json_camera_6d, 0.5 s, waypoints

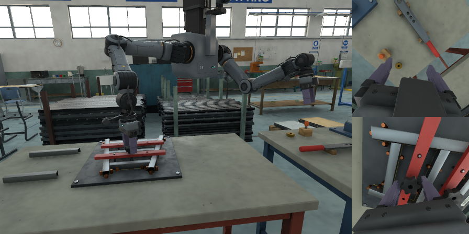R -196 134 881, 2 97 25, -59 -19 79, 58. L 681 -81 1045, 15 99 4, -68 13 -72, 94. Base. Camera 409, -2 -97 -25
{"right": {"position": [-0.196, 0.134, 0.881], "rotation": [-0.811, 0.163, -0.562, -0.585, -0.194, 0.787], "gripper": 0.058}, "left": {"position": [0.681, -0.081, 1.045], "rotation": [0.716, -0.079, -0.694, -0.682, 0.130, -0.719], "gripper": 0.094}, "base": [0.000, 0.000, 0.000]}

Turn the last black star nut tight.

{"right": {"position": [-0.196, 0.134, 0.881], "rotation": [0.203, 0.242, -0.949, -0.979, 0.068, -0.192], "gripper": 0.058}, "left": {"position": [0.681, -0.081, 1.045], "rotation": [0.716, -0.078, -0.694, -0.682, 0.130, -0.719], "gripper": 0.094}, "base": [0.000, 0.000, 0.000]}
